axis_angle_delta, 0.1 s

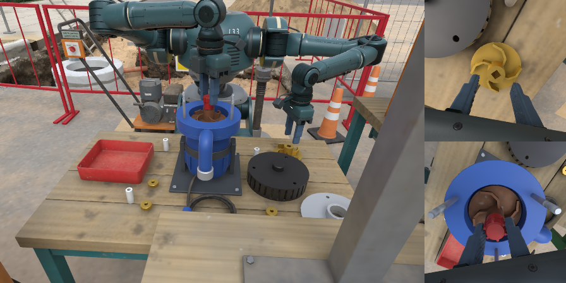R 434 -6 973, 0 0 -100, 75 66 0, 30. L 320 272 799, 0 0 -100, -97 -26 0, 48. Base. Camera 1110 24 1260, -85 -2 -53, -4 100 3

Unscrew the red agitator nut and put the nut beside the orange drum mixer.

right position: 0.0 0.1 -0.1; rotation: -0.02 0.02 1.00 30.5; gripper: 0.0
left position: 0.0 0.0 0.0
base: 0.0 0.0 0.0
